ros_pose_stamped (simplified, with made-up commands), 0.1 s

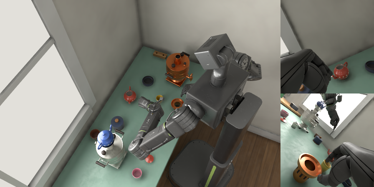R 320 -155 107, 28 41 -87, 52 70 49, 21, tips 13 16 104, 12 63 105, 6 37 62, -8 34 56, -18 33 51. L 465 88 215, 38 -37 -85, -92 -23 -31, 0, tips 17 -37 68, 14 -40 105, 5 -37 62, -8 -34 56, -19 -33 50. Base. Camera -231 704 1748, 41 -35 -84, -74 -66 -9
right_pose: {position: {x: 0.3197, y: -0.1546, z: 0.1066}, orientation: {x: 0.303, y: 0.918, z: 0.245, w: 0.072}}
right_gripper: {position: 0.0212}
right_thumb: {thumb_x: 0.0126, thumb_y: 0.0158, thumb_z: 0.1041}
right_index: {index_x: 0.0124, index_y: 0.0627, index_z: 0.1050}
right_middle: {middle_x: 0.0055, middle_y: 0.0366, middle_z: 0.0621}
right_ring: {ring_x: -0.0083, ring_y: 0.0337, ring_z: 0.0556}
right_little: {little_x: -0.0180, little_y: 0.0329, little_z: 0.0505}
left_pose: {position: {x: 0.4649, y: 0.0884, z: 0.2154}, orientation: {x: 0.736, y: -0.618, z: 0.274, w: 0.022}}
left_gripper: {position: 0.0000}
left_thumb: {thumb_x: 0.0173, thumb_y: -0.0366, thumb_z: 0.0675}
left_index: {index_x: 0.0144, index_y: -0.0402, index_z: 0.1046}
left_middle: {middle_x: 0.0052, middle_y: -0.0367, middle_z: 0.0622}
left_ring: {ring_x: -0.0083, ring_y: -0.0340, ring_z: 0.0558}
left_little: {little_x: -0.0189, little_y: -0.0327, little_z: 0.0501}
base: {forward: 0.0000, left: 0.0000, turn_left: 0.000}

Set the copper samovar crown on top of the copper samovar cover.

right_pose: {position: {x: 0.3050, y: -0.1401, z: 0.0855}, orientation: {x: 0.299, y: 0.914, z: 0.261, w: 0.085}}
right_gripper: {position: 0.0214}
right_thumb: {thumb_x: 0.0128, thumb_y: 0.0156, thumb_z: 0.1039}
right_middle: {middle_x: 0.0047, middle_y: 0.0366, middle_z: 0.0622}
right_ring: {ring_x: -0.0084, ring_y: 0.0336, ring_z: 0.0562}
right_little: {little_x: -0.0176, little_y: 0.0329, little_z: 0.0509}
left_pose: {position: {x: 0.4646, y: 0.0932, z: 0.2158}, orientation: {x: 0.739, y: -0.617, z: 0.271, w: 0.023}}
left_thumb: {thumb_x: 0.0173, thumb_y: -0.0367, thumb_z: 0.0673}
left_index: {index_x: 0.0138, index_y: -0.0400, index_z: 0.1045}
left_middle: {middle_x: 0.0052, middle_y: -0.0367, middle_z: 0.0621}
left_ring: {ring_x: -0.0083, ring_y: -0.0341, ring_z: 0.0558}
left_little: {little_x: -0.0189, little_y: -0.0327, little_z: 0.0506}
base: {forward: 0.0000, left: -0.0001, turn_left: 0.000}
